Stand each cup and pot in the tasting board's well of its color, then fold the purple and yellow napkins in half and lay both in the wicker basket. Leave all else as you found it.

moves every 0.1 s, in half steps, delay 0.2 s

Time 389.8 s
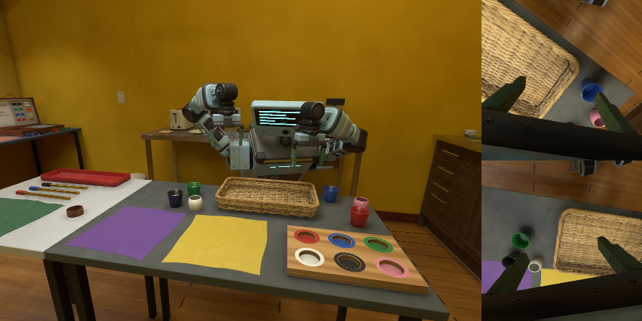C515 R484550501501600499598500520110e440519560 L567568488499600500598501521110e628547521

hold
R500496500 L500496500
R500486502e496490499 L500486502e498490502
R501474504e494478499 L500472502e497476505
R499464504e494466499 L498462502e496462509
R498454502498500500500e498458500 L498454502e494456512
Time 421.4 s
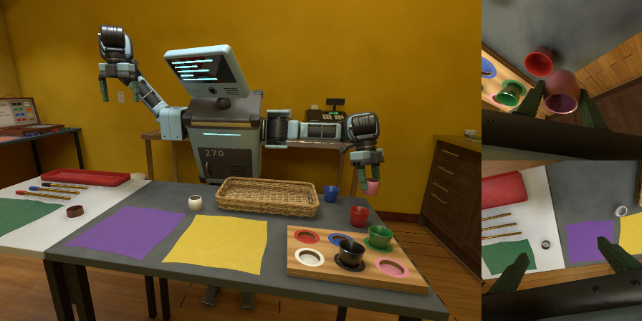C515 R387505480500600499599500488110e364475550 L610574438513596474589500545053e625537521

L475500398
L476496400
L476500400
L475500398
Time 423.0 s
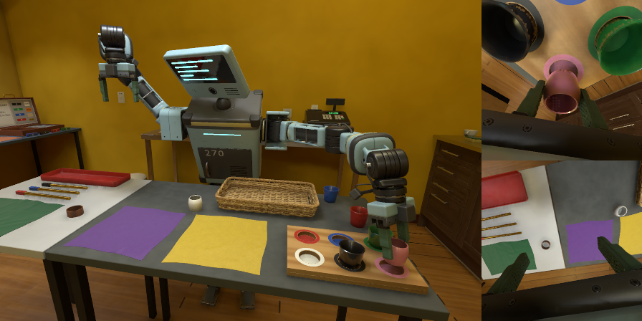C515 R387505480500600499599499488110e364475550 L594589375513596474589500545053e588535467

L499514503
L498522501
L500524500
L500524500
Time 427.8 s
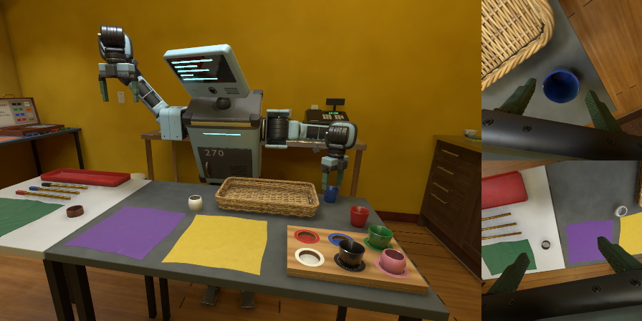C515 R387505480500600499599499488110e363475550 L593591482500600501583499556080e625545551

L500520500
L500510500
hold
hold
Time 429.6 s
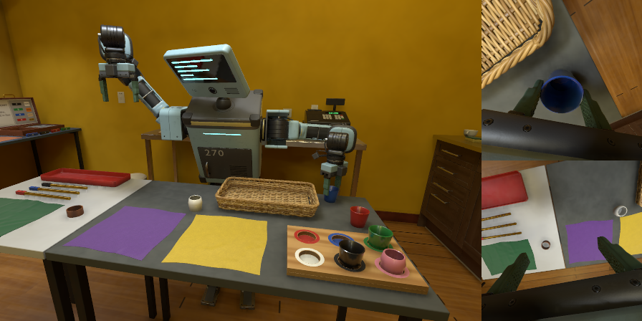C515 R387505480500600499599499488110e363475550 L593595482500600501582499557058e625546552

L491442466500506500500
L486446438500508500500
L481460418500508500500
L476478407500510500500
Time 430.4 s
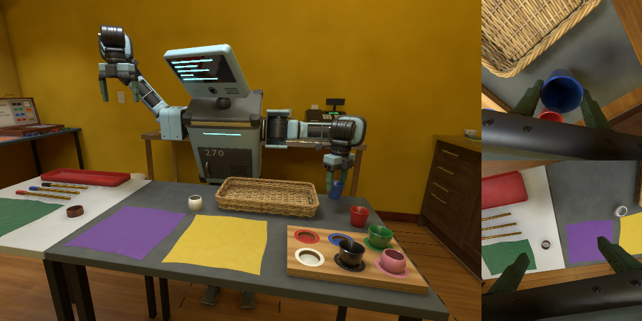C515 R387505480500600499599500488110e364475550 L585581451501600501588499547058e624537519

Re502500499 L476500400498510501500e468478412
L476500400499510498500
L477498401499510498500
L476502402498510501500
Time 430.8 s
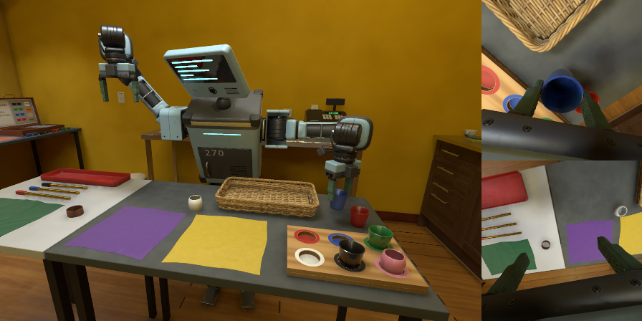C515 R387505480500600499599500488110e364475550 L580581430501600501591499541058e617533499

L476504402498508501500
L477508409497508499500e444492427
L481512418497508499500e445494437
L489512443e461498458
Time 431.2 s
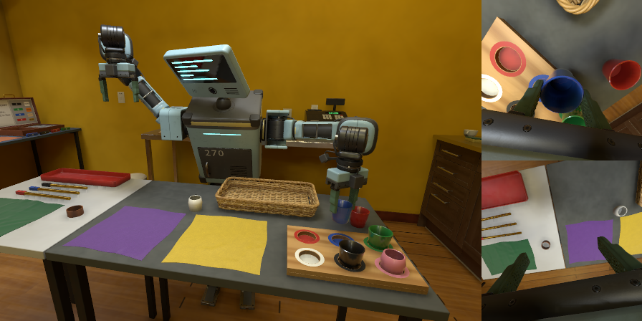C515 R387505480500600499599500488110e364475550 L576582412500600501594500535058e605531482

L496514470
L500508488
L501504497500500500500
hold
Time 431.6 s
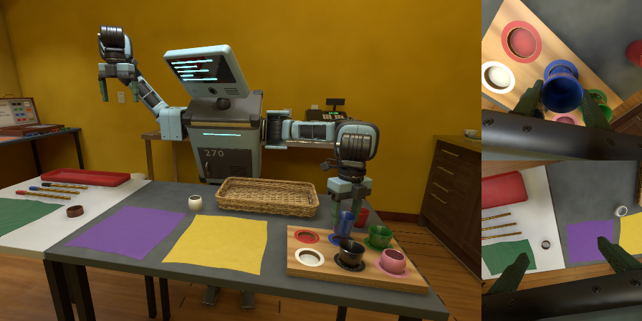C515 R387505480500600499599499488110e364475550 L574585403500600500594500533058e599531476

hold
L500506500
L502514499
L502522499
L500526500
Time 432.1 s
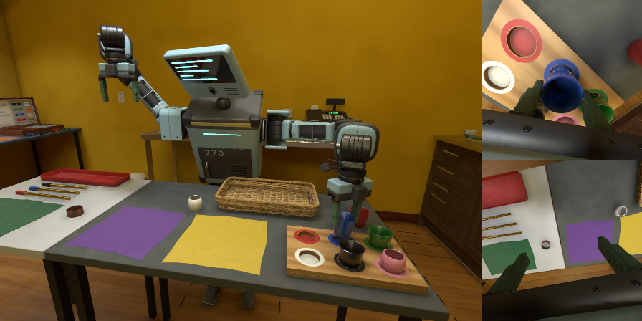C515 R387505480500600499599499488110e364475550 L574586403500600500594500533058e599532476

L500526500
L500522500
L500516500
L500508500
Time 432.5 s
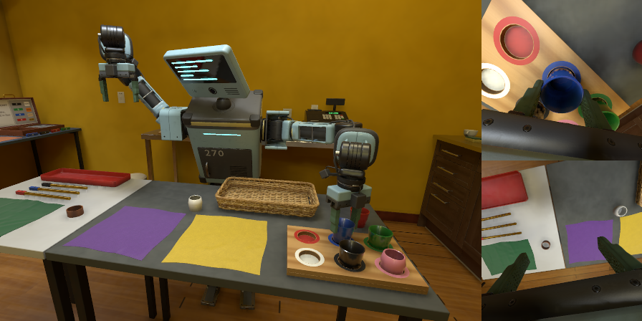C515 R387505480500600499599499488110e364475550 L574591403500600500594500533058e599534476

L500504500
hold
L500500500
hold
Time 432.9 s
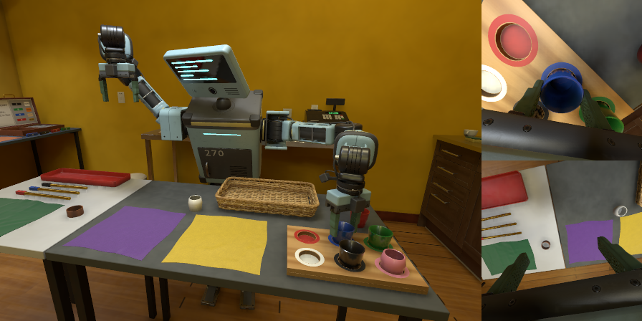C515 R387505480500600499599499488110e364475550 L574593403500600500594499533058e599534476

L500500500500500500522
hold
hold
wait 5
L500498500
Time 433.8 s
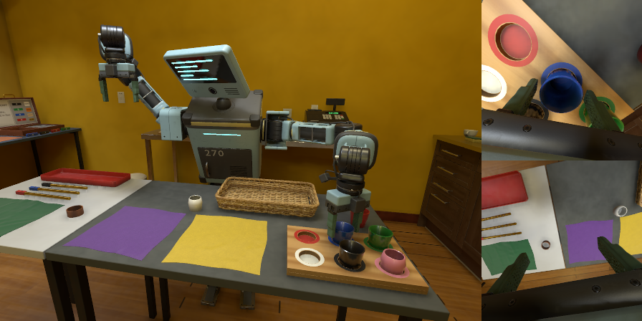C515 R387505480500600499599499488110e364475550 L574593403500600500594499533080e599534475

L501490502
L502476503
L508456509
L516440518
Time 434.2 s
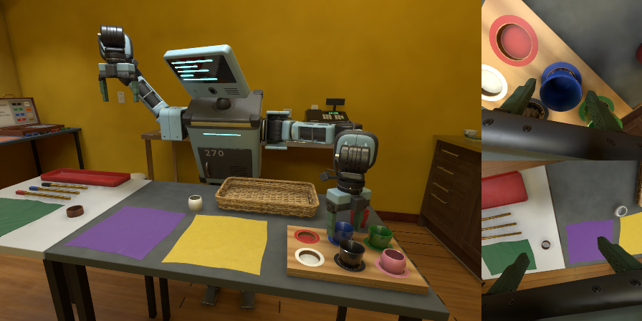C515 R387505480500600499599499488110e364475550 L574591404500600500594499533080e600533476

L530446538505498501500
L543462556509494504500
L555484567512492504500
L561500573513492506500e544504557
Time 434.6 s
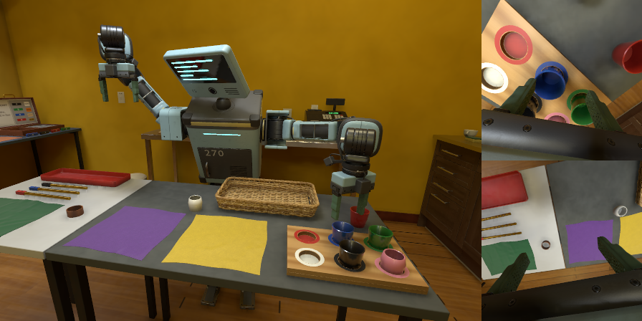C515 R387505480501600499599499488110e364475550 L580580411499600503594500535080e605530482

L563510576513492506500e544506560
L560512576513492506500
L554520570513492506500
L545526559510492505500
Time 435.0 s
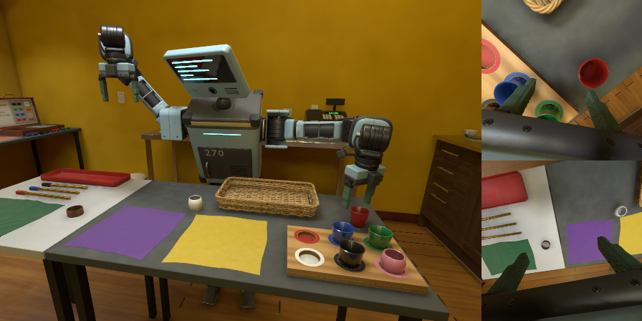C515 R387505480500600499599499488110e364475550 L593581427495599512591500541080e615532495

L530526538508494502500
L516522518505498501500
L506514506
hold
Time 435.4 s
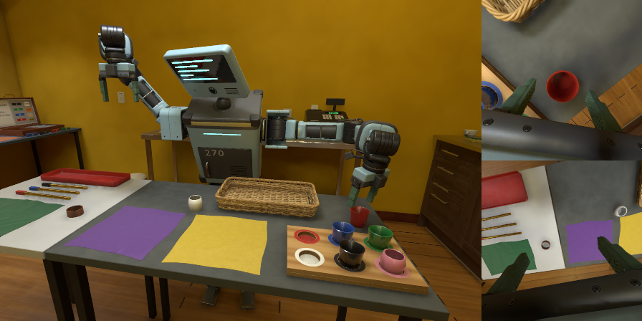C515 R387505481500600499599499488110e364475550 L600586436491598518590500544080e619535502

hold
L500512500
L500524500500498500500
L500532500
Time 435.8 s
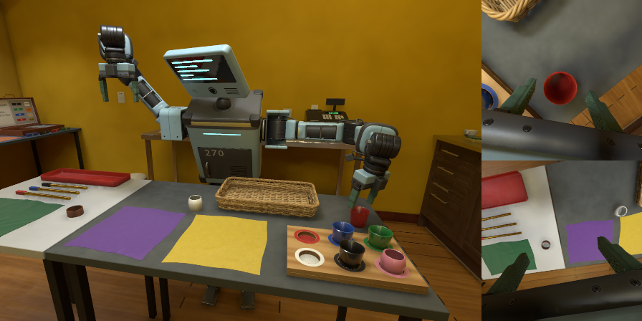C515 R387505481500600499599499488110e364475550 L600588436491598518590500544080e619535502

L499530498
L499526498
L500518500
L500510500
